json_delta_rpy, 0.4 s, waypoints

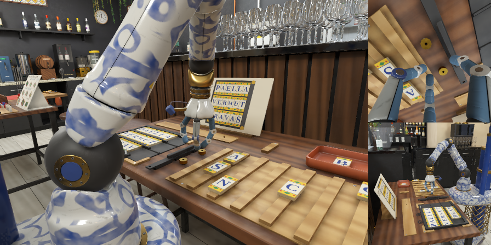R 438 105 45, 0 8 -100, 86 51 4, 40, tips 0 -15 146, 47 27 147, -13 8 146. Base. Camera -63 -344 291, 68 69 -25, 70 -71 -4

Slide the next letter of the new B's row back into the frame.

{"arm": {"position": {"x": 51.7, "y": -105.3, "z": -0.1}, "rotation": {"roll": -3.8, "pitch": -0.1, "yaw": 0.1}, "thumb": {"thumb_x": 0.0, "thumb_y": -0.2, "thumb_z": 0.4}, "index": {"index_x": -0.2, "index_y": -0.2, "index_z": 0.0}, "middle": {"middle_x": 0.0, "middle_y": 0.1, "middle_z": 0.0}}, "base": {"forward": -0.1, "left": -0.1, "turn_left": 0.0}}
